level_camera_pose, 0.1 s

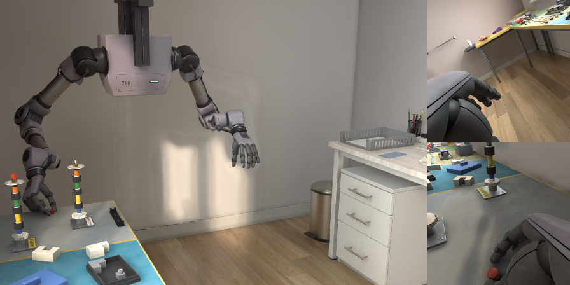R -576 606 1568, 58 81 -12, -34 10 -93, 11, tips 15 29 124, 22 65 126, 5 44 74, -11 41 65, -27 38 60. L 106 518 1853, -7 96 -26, -38 22 90, 96, tips 15 12 123, 26 -105 124, 5 -106 125, -16 -106 122, -40 -102 103. Base. Camera 1379, 0 22 97, 100 0 0
R356652642558581488466510407011t500500500i500500500m500500500r500500500l500500500 L526629713493596474462522590096t500500500i500500500m500500500r500500500l500500500 B500500500

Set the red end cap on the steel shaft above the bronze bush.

R356651642558581487466510407011t500500501m500500499
